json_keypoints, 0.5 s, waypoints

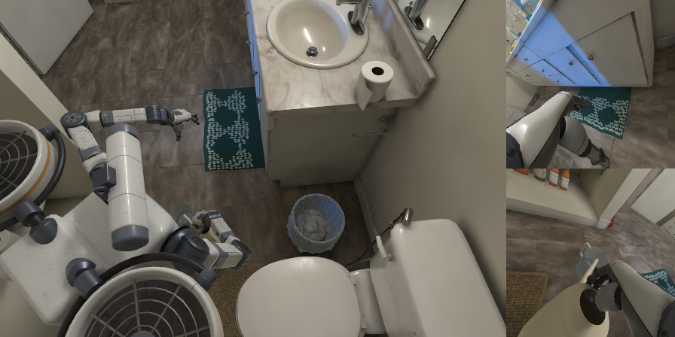R 204 57 251, -7 -11 -99, -8 99 -11, 0, tips 17 50 120, 24 62 124, 4 61 123, -12 55 118, -27 62 109. L 442 300 592, 0 0 -100, -100 0 0, 96, tips 15 12 123, 21 -106 124, 4 -106 125, -13 -107 122, -28 -104 102. Camera 33 -455 1645, 36 33 -87, 64 -77 -3
{"right": {"points": [211.6, 70.7, 369.8, 204.6, 47.5, 251.9, 203.0, 67.3, 249.8], "thumb": [16.5, 50.5, 120.4], "index": [23.6, 61.8, 124.1], "middle": [4.4, 61.3, 123.3], "ring": [-11.8, 55.4, 118.2], "little": [-27.2, 62.3, 109.4]}, "left": {"points": [441.6, 299.1, 712.4, 383.9, 299.7, 592.3, 499.9, 299.6, 592.6], "thumb": [15.1, 12.0, 123.1], "index": [21.1, -105.7, 124.2], "middle": [4.0, -106.2, 125.3], "ring": [-12.5, -106.9, 121.6], "little": [-28.2, -104.4, 102.2]}}

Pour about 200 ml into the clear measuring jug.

{"right": {"points": [216.9, 37.9, 384.7, 212.5, 27.8, 264.8, 209.1, 47.5, 264.9], "thumb": [18.3, 70.1, 109.8], "index": [20.1, 39.8, 113.5], "middle": [4.6, 52.3, 119.2], "ring": [-12.5, 53.6, 117.9], "little": [-27.6, 62.9, 109.4]}, "left": {"points": [441.8, 299.8, 712.5, 383.8, 299.7, 592.5, 499.8, 299.8, 592.5]}}
